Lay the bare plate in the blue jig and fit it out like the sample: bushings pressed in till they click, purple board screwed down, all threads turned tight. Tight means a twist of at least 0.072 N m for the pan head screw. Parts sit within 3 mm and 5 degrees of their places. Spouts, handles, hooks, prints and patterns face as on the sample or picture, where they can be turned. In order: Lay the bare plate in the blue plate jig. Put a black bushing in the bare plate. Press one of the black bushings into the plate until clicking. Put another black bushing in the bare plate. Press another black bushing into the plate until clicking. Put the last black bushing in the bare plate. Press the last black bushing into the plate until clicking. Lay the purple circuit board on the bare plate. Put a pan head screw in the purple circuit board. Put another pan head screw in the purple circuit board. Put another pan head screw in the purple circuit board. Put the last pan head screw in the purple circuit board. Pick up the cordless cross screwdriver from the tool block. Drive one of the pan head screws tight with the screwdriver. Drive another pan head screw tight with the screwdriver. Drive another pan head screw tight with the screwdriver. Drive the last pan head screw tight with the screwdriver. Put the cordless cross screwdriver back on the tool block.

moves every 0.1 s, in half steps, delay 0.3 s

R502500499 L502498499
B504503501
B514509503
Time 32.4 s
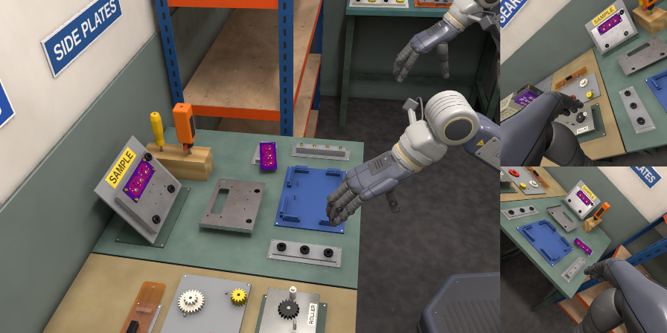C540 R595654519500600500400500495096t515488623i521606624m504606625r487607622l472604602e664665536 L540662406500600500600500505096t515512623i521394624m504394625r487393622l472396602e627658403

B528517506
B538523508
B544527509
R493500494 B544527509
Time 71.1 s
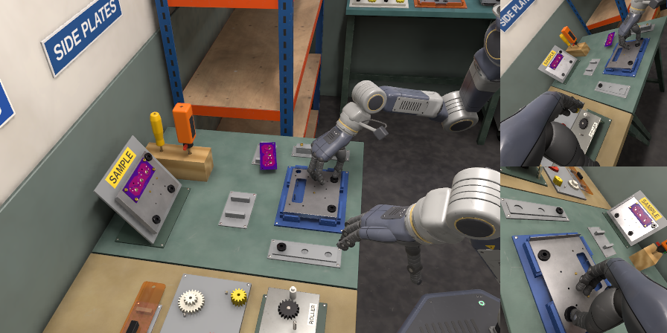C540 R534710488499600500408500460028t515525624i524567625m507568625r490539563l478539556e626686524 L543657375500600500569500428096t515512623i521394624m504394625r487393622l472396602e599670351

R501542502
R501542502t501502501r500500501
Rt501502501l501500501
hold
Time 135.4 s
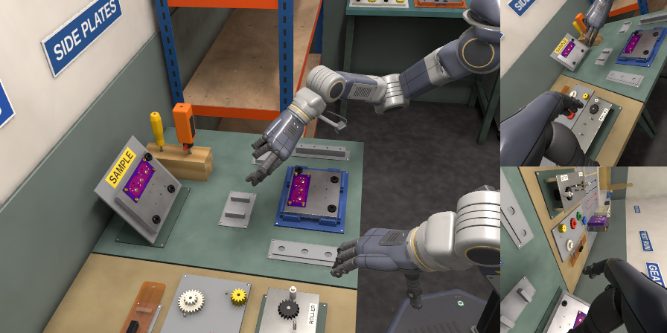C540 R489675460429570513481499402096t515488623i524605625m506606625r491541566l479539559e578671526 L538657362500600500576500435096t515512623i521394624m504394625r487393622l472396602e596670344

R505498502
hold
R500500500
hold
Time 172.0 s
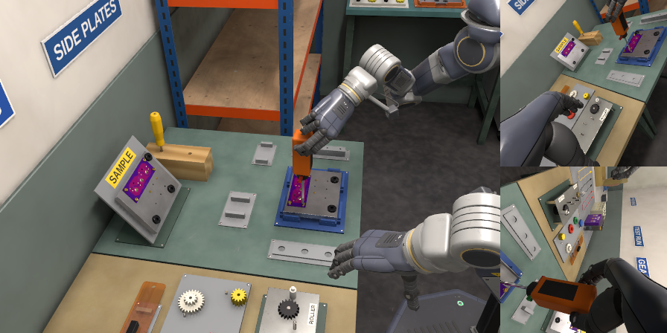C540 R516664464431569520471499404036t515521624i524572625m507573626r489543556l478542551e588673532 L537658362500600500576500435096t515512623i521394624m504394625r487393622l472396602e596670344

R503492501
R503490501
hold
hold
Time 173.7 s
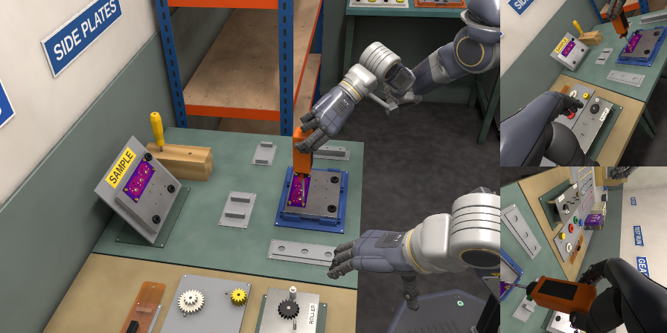C540 R516664466431569520471499404036t516521624i524572625m507572626r489543556l478542551e590673533 L537658362500600500576500435096t515512623i521394624m504394625r487393622l472396602e596670344

hold
hold
R504500501
R504504501
R502508499
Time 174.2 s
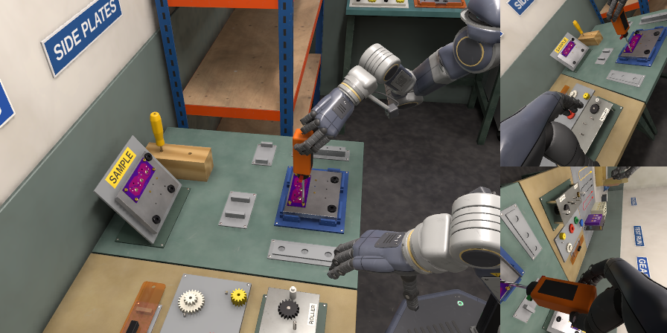C540 R516664466431569520471499404036t516521624i524572625m507572626r489543556l478542551e590673533 L537658362500600500576500435096t515512623i521394624m504394625r487393622l472396602e596670344

R502510499t504532489i498485496m499485494
hold
R501508502
Rt506534488i498484496m500484494
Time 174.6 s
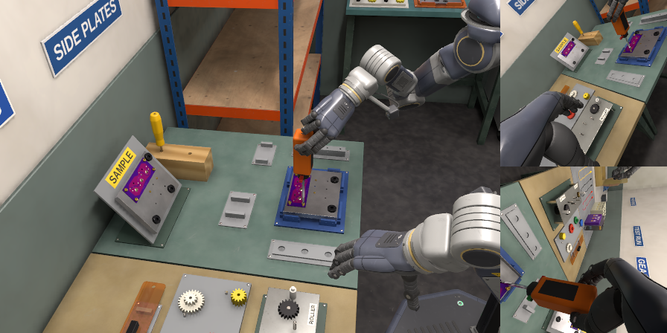C540 R516665465430569520471498404036t514521624i524572625m506572626r489543556l478542551e591674532 L538657362500600500576500435096t515512623i521394624m504394625r487393622l472396602e596670344

R501508502
Rt506535487i498483495m499483494
hold
hold
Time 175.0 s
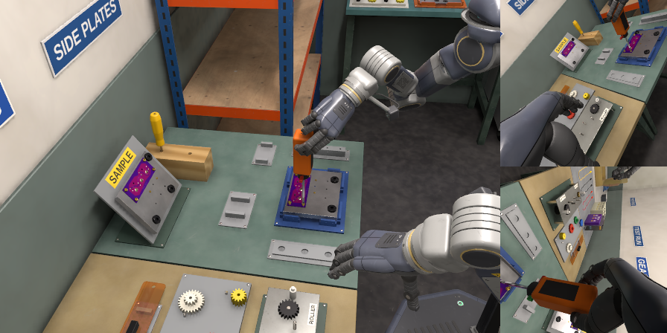C540 R516665466430569520471498404036t514522624i523572625m506573625r489543556l478542551e591674532 L537658362500600500576500435096t515512623i521394624m504394625r487393622l472396602e596670344

Rt506536487i499482496m500482494
Rt507537486i499481495
R502508499
hold
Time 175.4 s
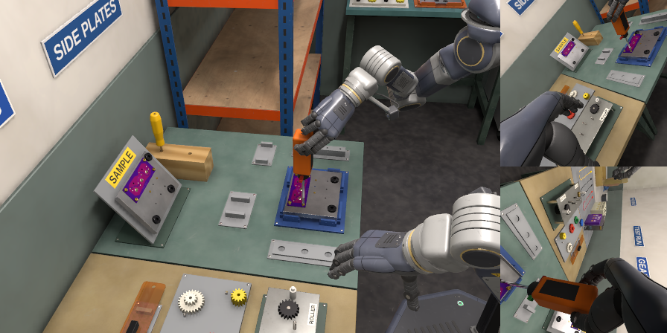C540 R516665466430569520471498404036t514522624i522572625m505573625r489543556l478542551e591674532 L537658362500600500576500435096t515512623i521394624m504394625r487393622l472396602e596670344

hold
Rt506536487i499482495
hold
hold
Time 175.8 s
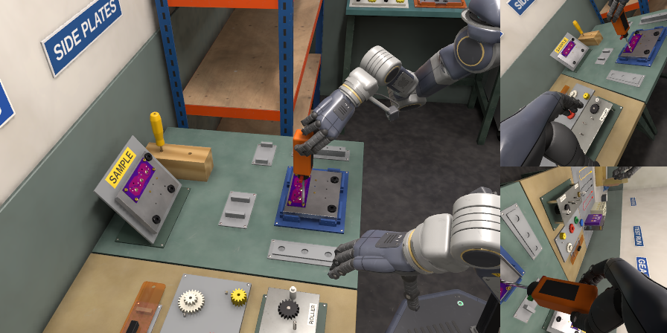C540 R517665466430569520471498404036t514522624i523572625m506573625r489543556l478542551e591674532 L538658362500600500576500435096t515512623i521394624m504394625r487393622l472396602e596670344

Rt506535488i499483496m500483494
hold
hold
hold
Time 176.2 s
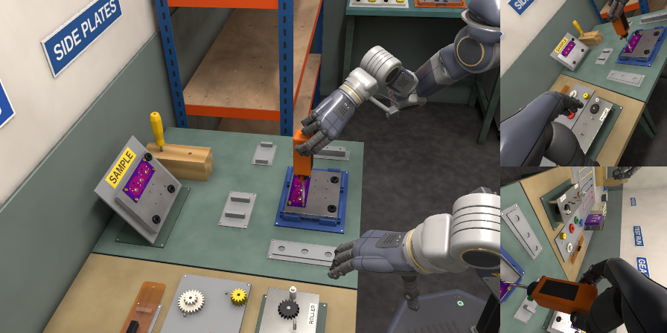C540 R516665466430569520471498404036t514522624i523572625m506573625r489543556l478542551e591674532 L537658362500600500576500435096t515512623i521394624m504394625r487393622l472396602e596670344

Rt506534489
hold
hold
hold
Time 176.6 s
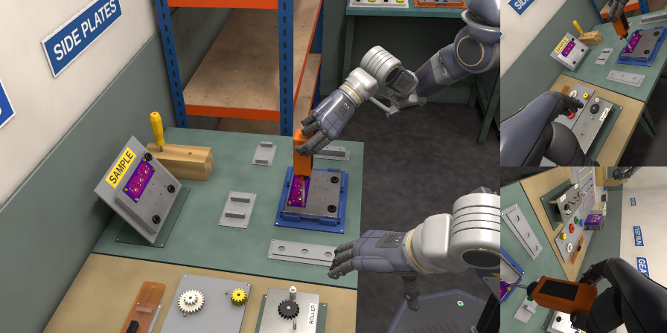C540 R516665466430569520471498404036t514522624i524572625m506573625r489543556l478542551e591674532 L537658362500600500576500435096t515512623i521394624m504394625r487393622l472396602e596670344

R500508500t506533489i498484496m499484495
hold
hold
Rt507534488
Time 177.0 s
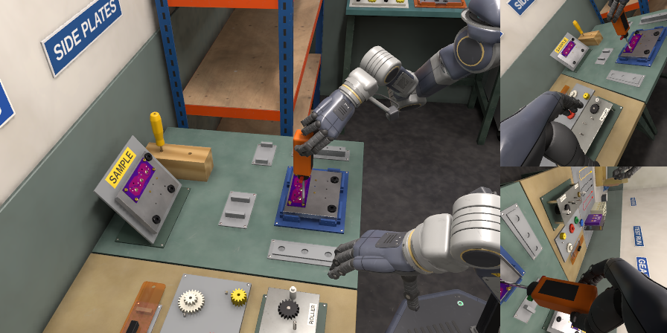C540 R516665466430569520471498404036t515521624i524572625m506573625r489543556l478542551e591674532 L537658362500600500576500435096t515512623i521394624m504394625r487393622l472396602e596670344

hold
hold
Rt507535488i499483496m500483494
hold
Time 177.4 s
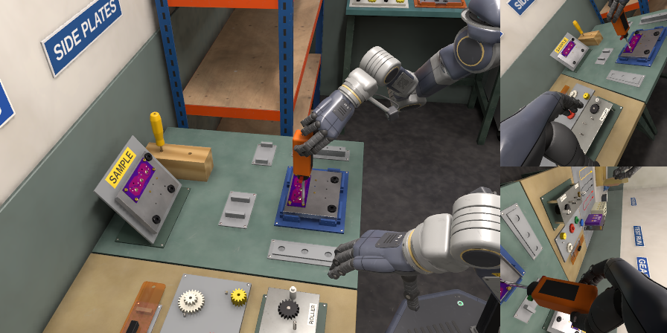C540 R516666466430569520471499404036t515522624i523572625m506573625r489543556l478542551e591674532 L537658362500600500576500435096t515512623i521394624m504394625r487393622l472396602e596670344

hold
R503508501
hold
hold
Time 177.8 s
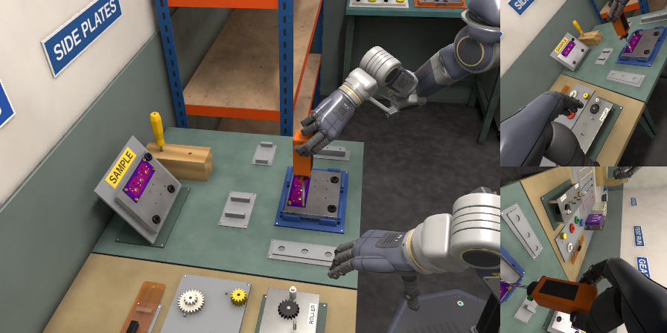C540 R516666466430569520471499404036t515522624i523572625m506573625r489543556l478542551e591674532 L537658362500600500576500435096t515512623i521394624m504394625r487393622l472396602e596670344

hold
Rt506534488
hold
hold
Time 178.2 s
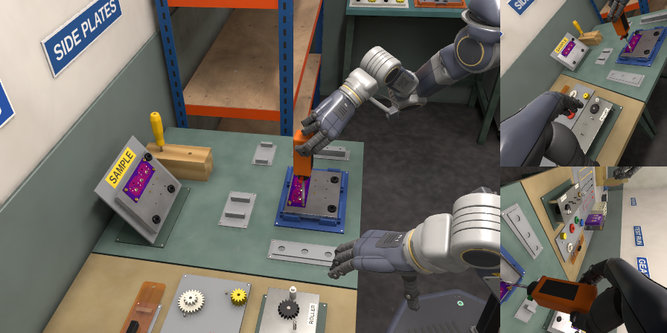C540 R517666466430569520471499404036t515522624i523572625m506573625r489543556l478542551e592674532 L538658362500600500576500435096t515512623i521394624m504394625r487393622l472396602e596670344

hold
hold
hold
hold
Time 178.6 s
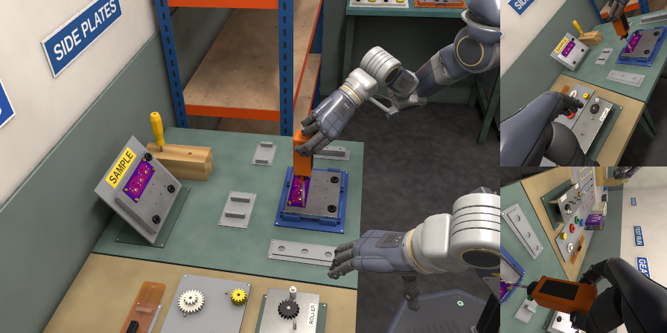C540 R516666466430569520471499404036t515522624i523572625m506573625r489543556l478542551e592674532 L537658362500600500576500435096t515512623i521394624m504394625r487393622l472396602e596670344

hold
hold
R500508500
hold
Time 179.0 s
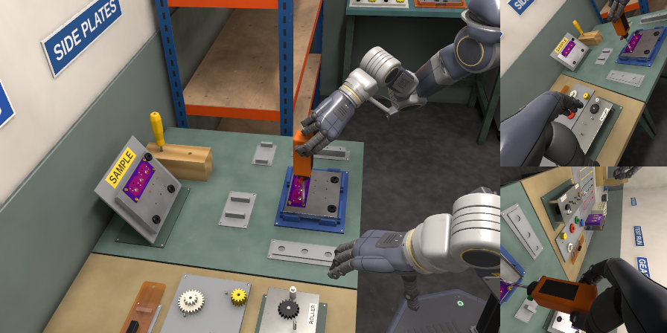C540 R516666466430569520471499404036t515522624i523572625m506573625r489543556l478542551e592674532 L537658362500600500576500435096t515512623i521394624m504394625r487393622l472396602e596670344

R502506499
hold
hold
hold
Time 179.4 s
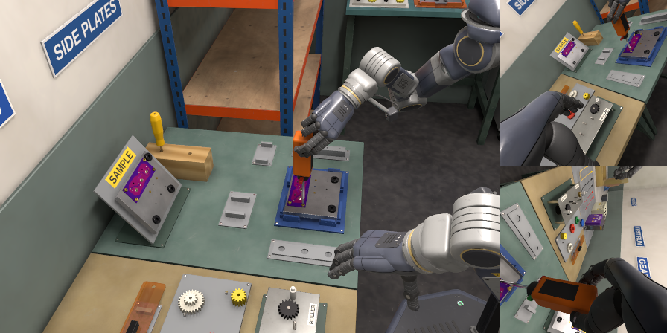C540 R516666466430569520471499404036t515522624i523572625m506573625r489543556l478542551e592675532 L537658362500600500576500435096t515512623i521394624m504394625r487393622l472396602e596670344

hold
Rt508534489i498485496m499484495
hold
Rt510533489i498488497m499486496
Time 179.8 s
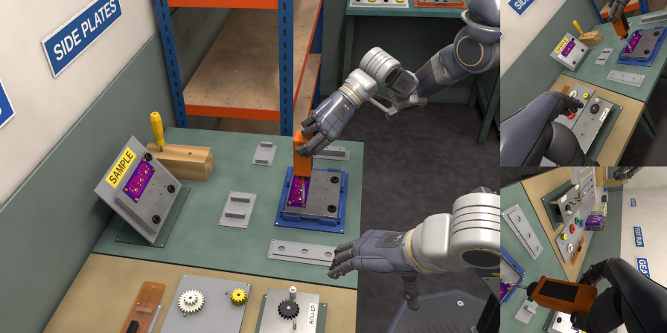C540 R516666465430569519472498404036t513521624i524571625m506572625r489543556l478542551e592675532 L537658362500600500576500435096t515512623i521394624m504394625r487393622l472396602e596670344

Rt511533490i499489498m499487497
Rt511532490i499490498m499488497
hold
hold
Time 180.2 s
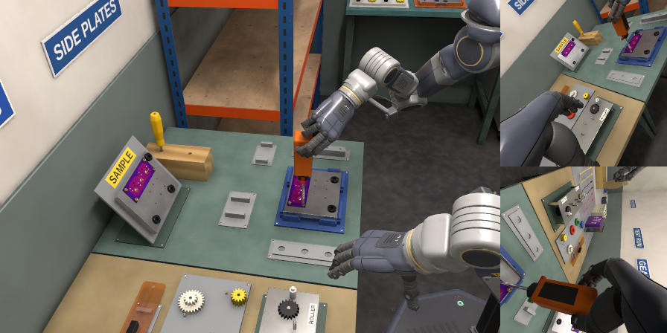C540 R516666465430569519473498404036t512519624i523570624m506572624r489543556l478542551e592675532 L537658362500600500576500435096t515512623i521394624m504394625r487393622l472396602e596670344

R501506504
R501508504
Rt511533489i499488497m500487496
R501508502t511534488i499487497m500486496
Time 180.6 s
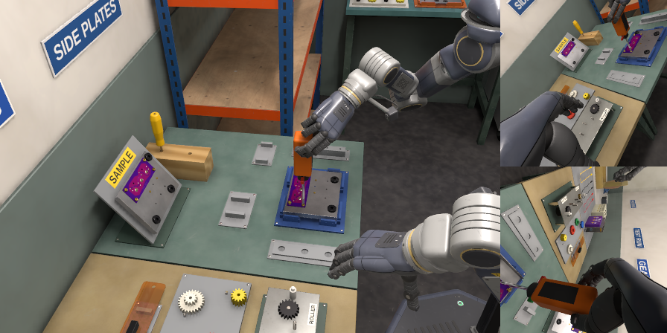C540 R516666465430569519472498404037t513520624i523571625m506572625r489543556l478542551e592675532 L537658362500600500576500435096t515512623i521394624m504394625r487393622l472396602e596670344

hold
hold
hold
Rt513535488
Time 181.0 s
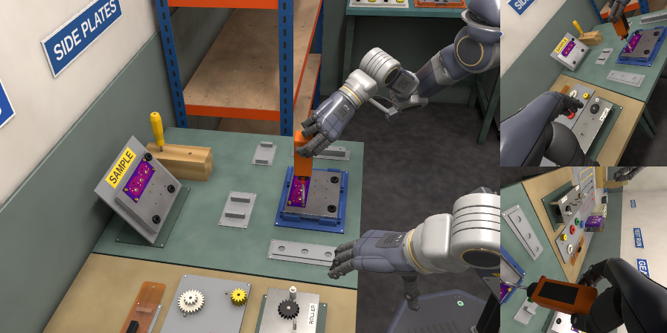C540 R517666465430569519472498404036t512520624i524570624m507572624r489543556l478542551e593675532 L537658362500600500576500435096t515512623i521394624m504394625r487393622l472396602e596670344

hold
hold
R499504503
R499502504t514535488i498489498m499487497
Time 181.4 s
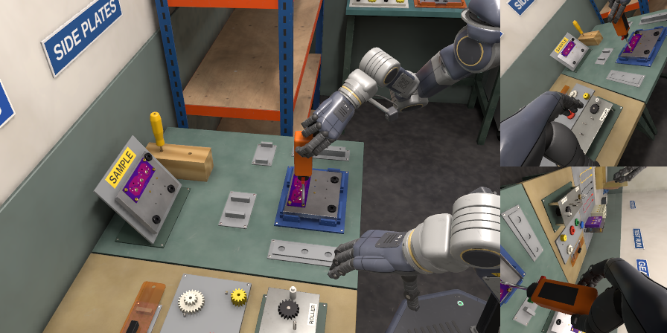C540 R517666465430569518473498404036t512519624i524569624m507572624r489543556l478542551e593675532 L537658362500600500576500435096t515512623i521394624m504394625r487393622l472396602e596670344

R501500504
R501496504
R501496504500502500500
R501496504500498500500t513534489
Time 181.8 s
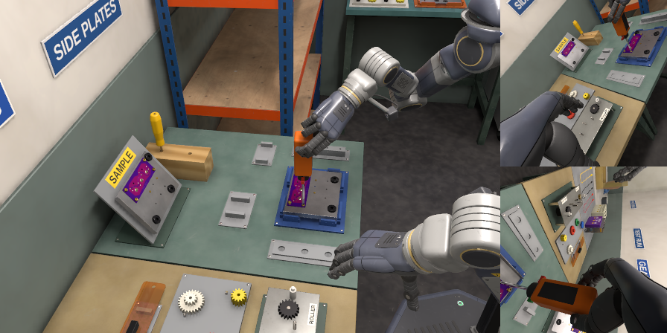C540 R516666465430569519473499404037t513520624i524570625m507572624r489543556l478542551e592674532 L537658362500600500576500435096t515512623i521394624m504394625r487393622l472396602e596670344

R501498504500494500500
R501498504498488501500
R503498503500482500500t511532489
R503498503500478500500
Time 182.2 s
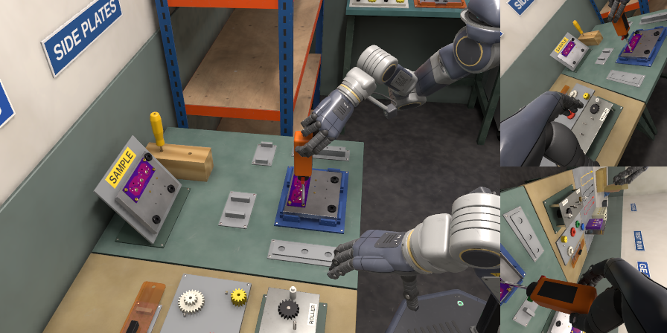C540 R516666466430569516477499403037t515520625i524571625m507572625r489543556l478542551e592673534 L537658362500600500576500435096t515512623i521394624m504394625r487393622l472396602e596670344

R503498501498482501500t509530490m499487496
R503498501498486501500t508531489i498484496m499486495
R502494499498492501500t506532489i498483495m499485495
R501488497
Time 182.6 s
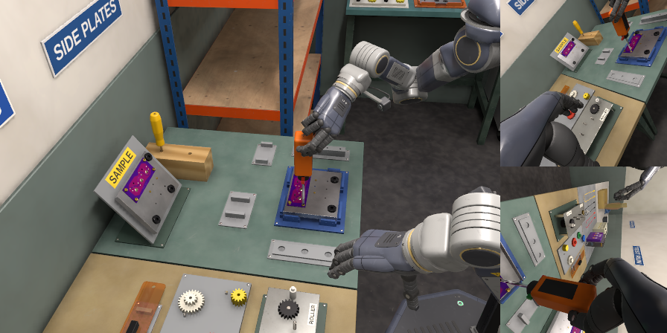C540 R516666466428569505492499400036t519522624i523573626m506573626r489543556l478542551e595671537 L537658362500600500576500435096t515512623i521394624m504394625r487393622l472396602e596670344

R503488497t505533488i498481495m499484494e494492507
Rt504533488
R503496501498500501500t498534488i499480495m499486495
R503496501t496534488
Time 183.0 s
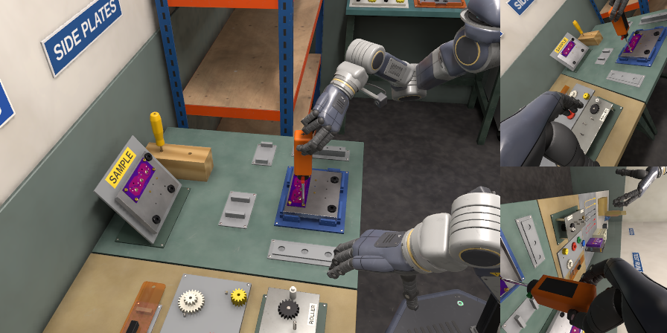C540 R516664466428569502496499400035t525522624i523574626m506571625r489543556l478542551e594669539 L537658362500600500576500435096t515512623i521394624m504394625r487393622l472396602e596670344

hold
Rt495533488m500487496
R502492499
R502484499t495532488i499481495
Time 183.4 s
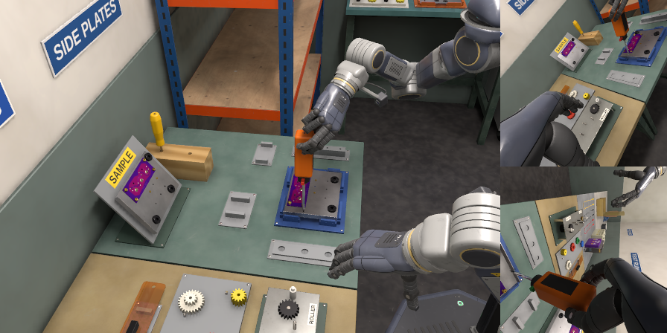C540 R516664466428569502496499400035t524522624i523574626m505571625r489543556l478542551e594669539 L537658362500600500576500435096t515512623i521394624m504394625r487393622l472396602e596670344

R496484501500506500500
R488488502501514502500t497531489i499482496
R482494502499520503500
R481496501499522503500
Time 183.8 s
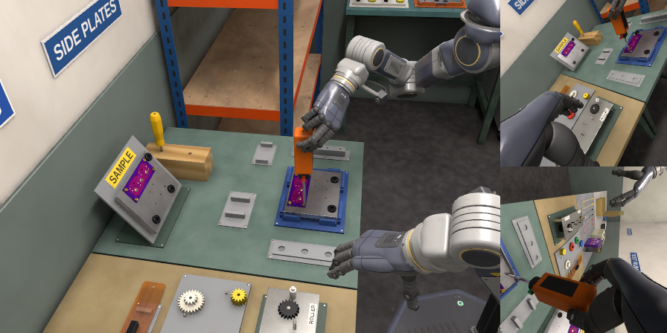C540 R516662466428569503495498400036t519522624i523573626m505572626r489543556l478542551e592668539 L537658362500600500576500435096t515512623i521394624m504394625r487393622l472396602e596670344

R482496502501522502500t498531490
R484496502501520502500
R488496502499514503500t497530490i499483496m500486495
R494498502499508503500
